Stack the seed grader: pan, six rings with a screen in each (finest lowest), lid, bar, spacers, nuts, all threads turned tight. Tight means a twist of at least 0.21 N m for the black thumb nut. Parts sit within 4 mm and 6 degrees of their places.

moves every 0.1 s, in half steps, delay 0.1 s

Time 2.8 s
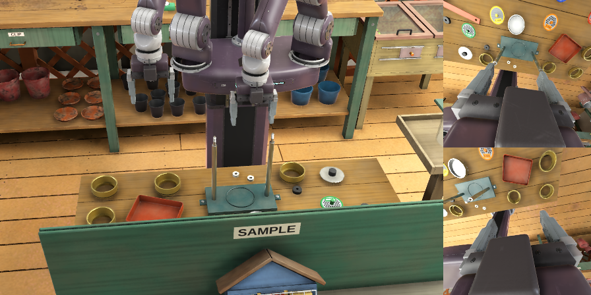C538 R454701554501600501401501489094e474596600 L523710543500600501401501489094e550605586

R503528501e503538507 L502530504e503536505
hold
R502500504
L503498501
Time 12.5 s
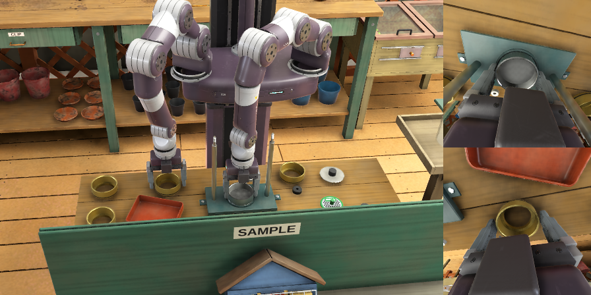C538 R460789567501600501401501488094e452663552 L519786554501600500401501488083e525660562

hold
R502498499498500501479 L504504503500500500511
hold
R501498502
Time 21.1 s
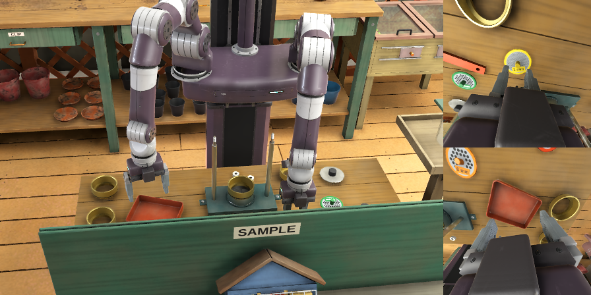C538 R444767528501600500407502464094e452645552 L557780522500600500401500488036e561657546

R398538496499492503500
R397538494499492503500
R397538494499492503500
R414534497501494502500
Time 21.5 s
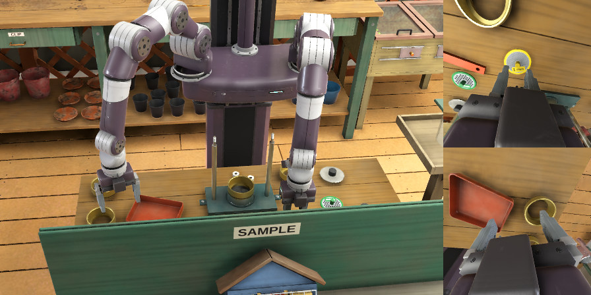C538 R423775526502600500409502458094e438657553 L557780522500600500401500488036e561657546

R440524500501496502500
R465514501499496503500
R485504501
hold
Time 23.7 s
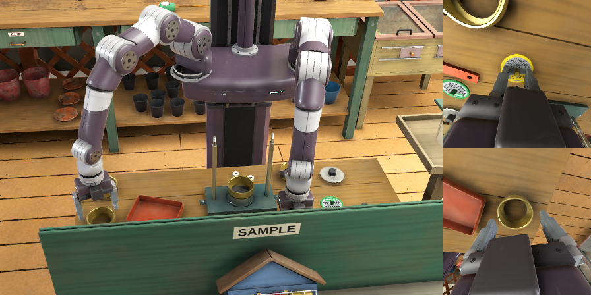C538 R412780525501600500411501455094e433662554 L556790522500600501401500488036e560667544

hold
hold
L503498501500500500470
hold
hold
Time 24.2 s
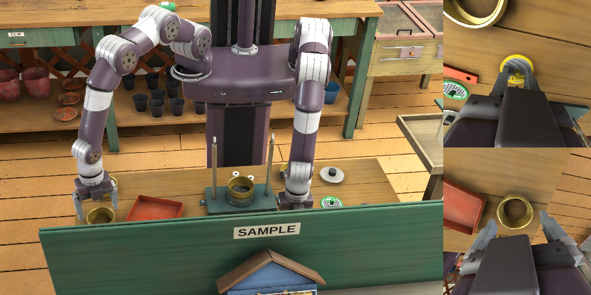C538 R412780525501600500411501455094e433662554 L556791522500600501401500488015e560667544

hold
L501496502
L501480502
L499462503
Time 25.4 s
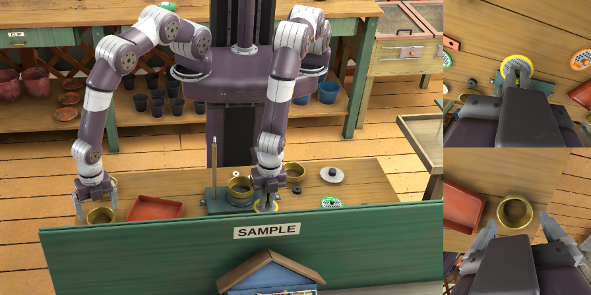C538 R412780525501600500411501455094e433662554 L532770530501600500402501480012e543648555

L432488588501510502500
L446492595503510501500
L465496588503510501500
L483502575501508502500
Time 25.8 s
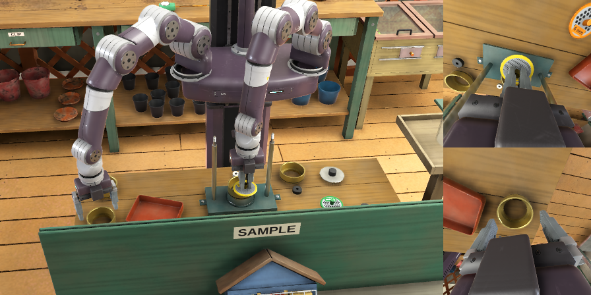C538 R412780526501600500411501455094e433662554 L520768548501600500401501486012e532644565

L496502546
L501502521
L501500506
hold
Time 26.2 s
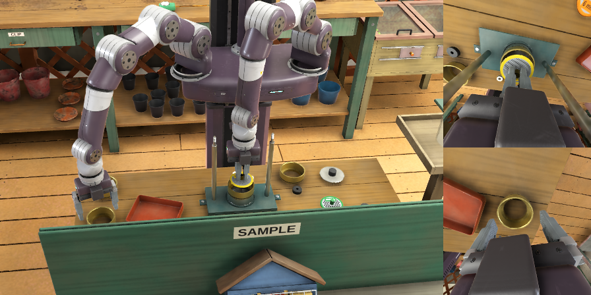C538 R412780525501600500411501455094e433662554 L519769554500600500401500488012e529643567

R501498502
hold
L501500502
R507508501 L503508501
R512518501 L503520501
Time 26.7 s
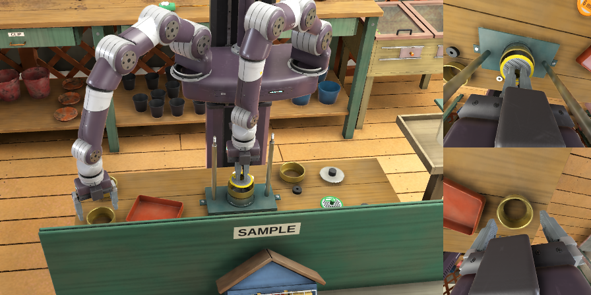C538 R412781525501600500411501455094e433663554 L519770554500600500401500488012e529644567

R510528502 L503528501
R504530503 L501532502
R502526504 L501530502
R501520502 L501528502
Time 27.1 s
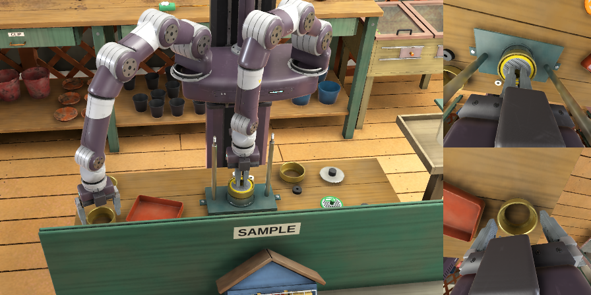C538 R413787525501600500411501455094e433668553 L519776554501600501401501488012e528650565

R501512502 L501520502
L504514503
L501506502
hold
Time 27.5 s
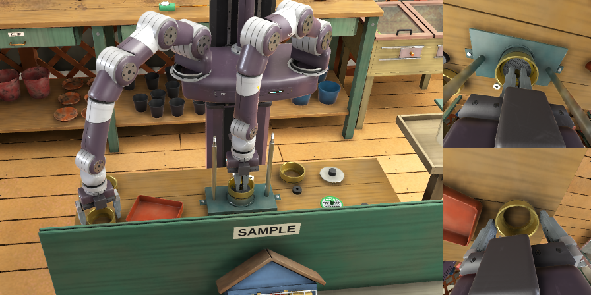C538 R413789526501600500411501455094e433670552 L519779554500600500401500488012e527653564

hold
hold
R501498502500500500479 L503504501500500500518
hold
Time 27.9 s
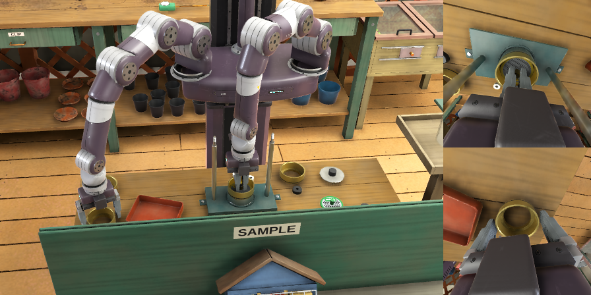C538 R413789526501600500411501455086e433670552 L519779554500600500401500488020e527653564

hold
hold
R503488501 L502488504
R504470503 L502472504
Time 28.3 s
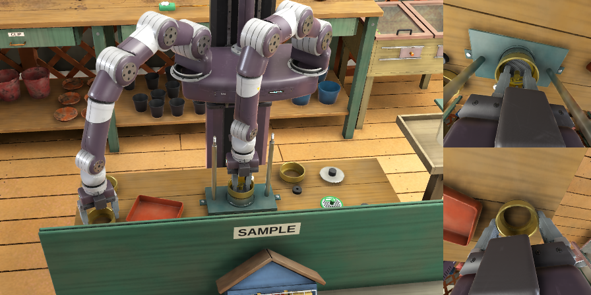C538 R413789525501600500411501455082e433669552 L519779554500600500401501488030e527653564

R510448502 L502458495
R521432503500502500500 L505450482
R546428504500504500500 L511456459500498500540
R574434506500506500500 L523472433500496500540
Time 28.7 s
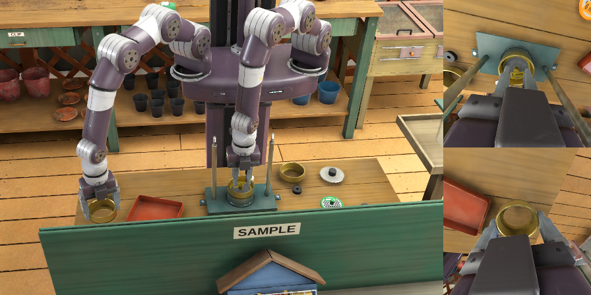C538 R418776526500600500410500456082e437657553 L520770550500600500401500487030e531645565

R595444508502508499500 L541488418500496500540
R605452507502510499500 L559500416500494500535
R610458507501510497500 L572506419500494500500
R611460509499508498500 L579510424499494498500
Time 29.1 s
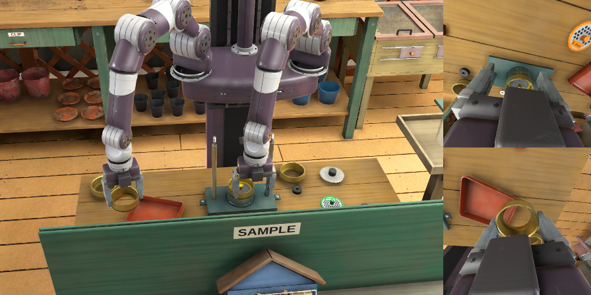C538 R438766527500600500407500462082e451644553 L530770532500600501401500484094e542648556

R610462511501508497500 L581510428
R610462511501510497500 L585510432
R609464510501510497500 L587512436497502499500
R611464509499508498500 L589512437
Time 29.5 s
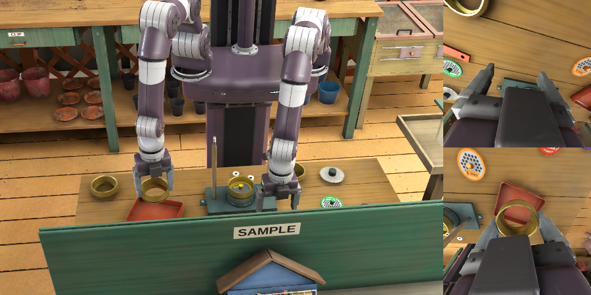C538 R460758529500600500405500469082e466636555 L547772517500600501401500483094e555653549

R611464509499508498500 L591514440497504499500
R613464510501510497500 L594514441497504499500
R612468511501508497500 L592518442499504498500
R613472512502508499500 L588522444499506498500
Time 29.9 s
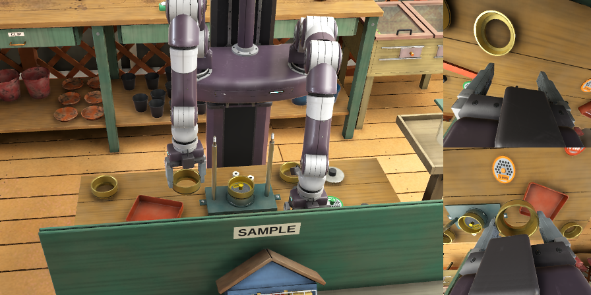C538 R483752531500600500403500475082e481629559 L566775504500600501401500486094e569661544

R612482517501506497500 L573524454
R611498524501506497500 L553520468
R605516534499506498500 L530512483497502499500
R597532544499504498500 L511506495
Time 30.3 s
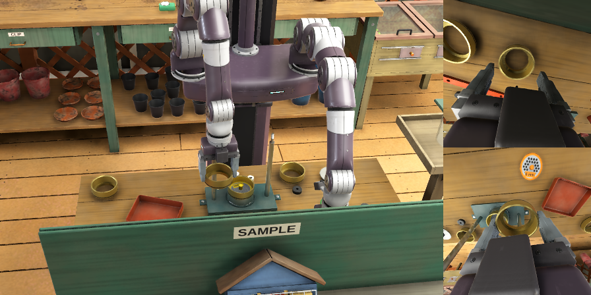C538 R506751535499600500402499479082e496629562 L578780497500600501401500488094e576669542

R580546555501506497500
R560554564501508497500 L498498501
R537554567501510497500
R513548563501510497500
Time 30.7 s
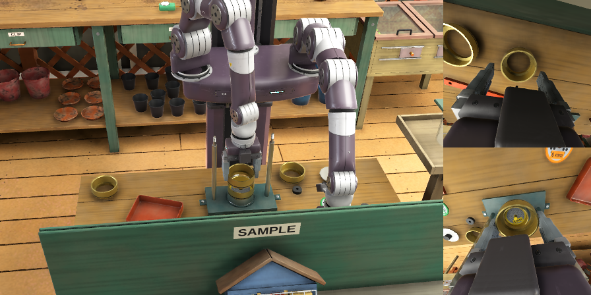C538 R519762548500600500401500485082e508636563 L579780496500600500401500488094e576669542

R499536549499508498500
R495518527500504500500
R497506512
hold
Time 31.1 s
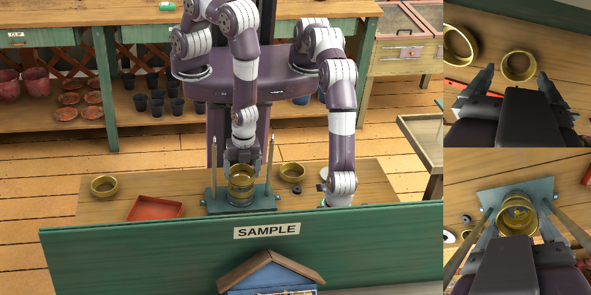C538 R518767554500600501401500488082e511640563 L578780496500600500401500488094e576669542

R501498502
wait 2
L499498503
hold
R496498502
L496498502
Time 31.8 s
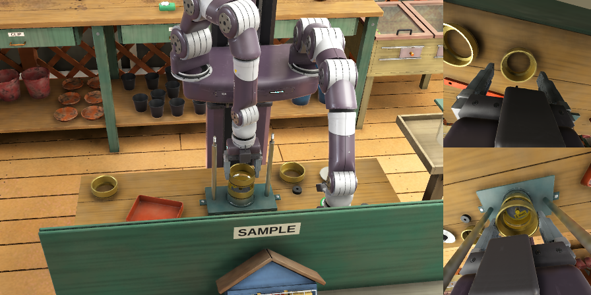C538 R518767554500600501401500488082e511640563 L578780497500600500401500488094e576669542

hold
hold
hold
R499508503
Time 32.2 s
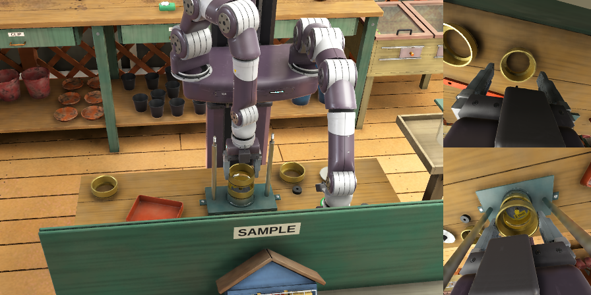C538 R518767554500600501401500488082e511640563 L578780496500600500401500488094e576669542

R500518504
R502522504
R501520502e498524501 Le499502498
R500516500
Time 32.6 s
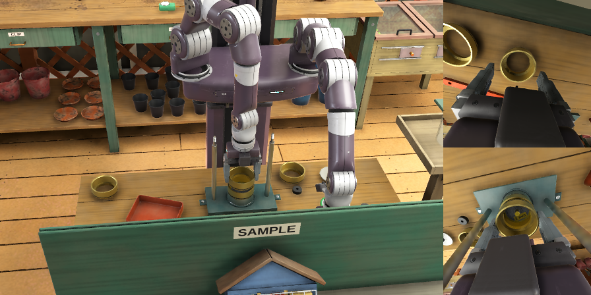C538 R518771554500600501401500488082e512644562 L578780496500600500401500488094e576669542

R498512501
hold
R499502503
hold
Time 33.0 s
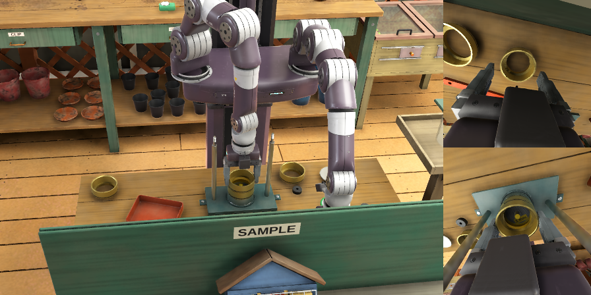C538 R518773554500600500401500488082e512646562 L578780497500600500401500488094e576669542

hold
R499504503500500500512
hold
R499502503
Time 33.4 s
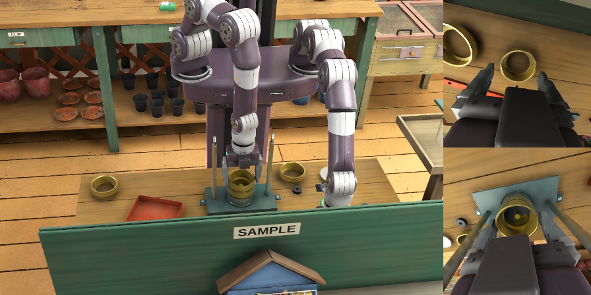C538 R518773554500600501401500488094e512646562 L578780496500600500401500488094e576669542

hold
R499488503
R498470501
R499456494
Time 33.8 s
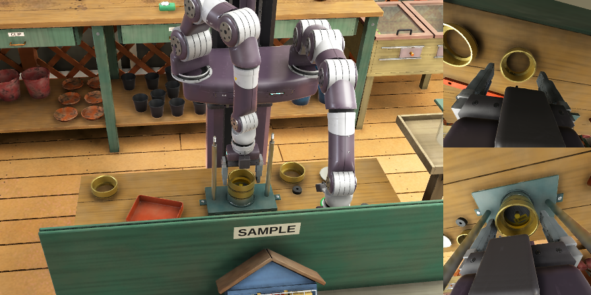C538 R518771554500600500401500488094e511644563 L578780496500600500401500488094e576669542

R500450482
R499458456500500500460
R494478427500500500460e483490464 Le501502502
R482498407500498500460
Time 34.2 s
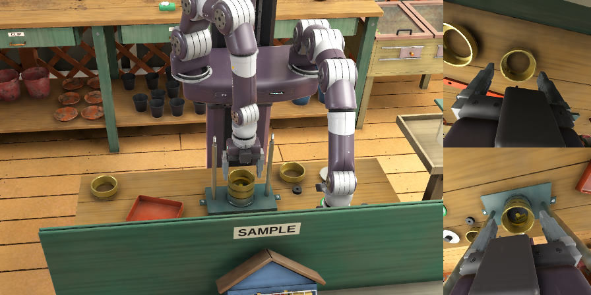C538 R518763545500600500401500488061e508638562 L578780497500600500401500488094e576670542

R469512399500498500475
R458518398
R452518401498500501500
R450520402
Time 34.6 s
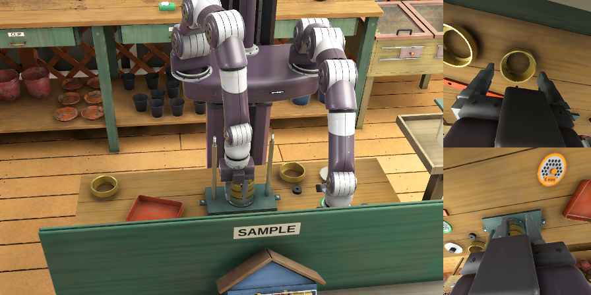C538 R511766524501600501401501487036e500644550 L578780496500600500401500488094e576669542

R450522402
R450524402 L501498502
R449524403496502502500
R449526404
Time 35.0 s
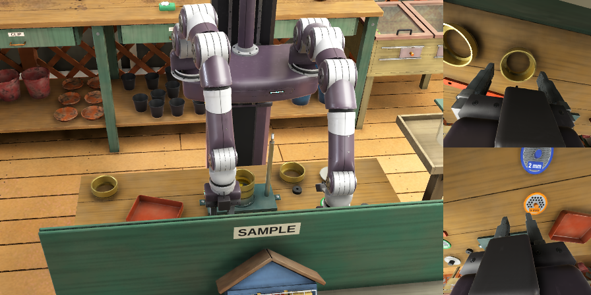C538 R501771503501600501401501488036e492655541 L578780496500600500401500488094e576669542

R450528402
R454532409
R462536425
R472530447498500501500
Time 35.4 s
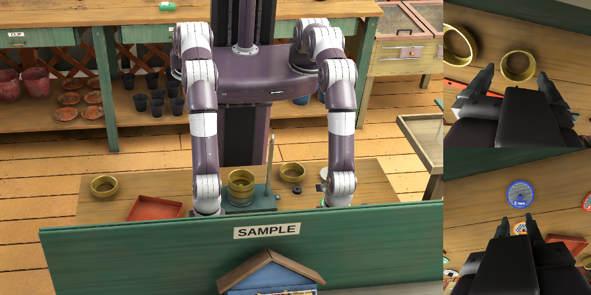C538 R492778484501600501401501488036e486672534 L578780496500600500401500488094e576669542

R485518474
R494506492
hold
hold
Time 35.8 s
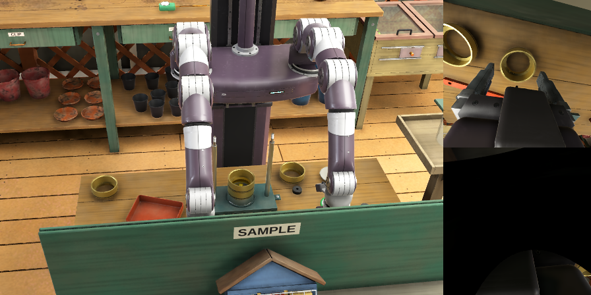C538 R490781480500600501401501488036e484677533 L578780497500600500401500488094e576669542

hold
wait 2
R502498504
hold
R502498504
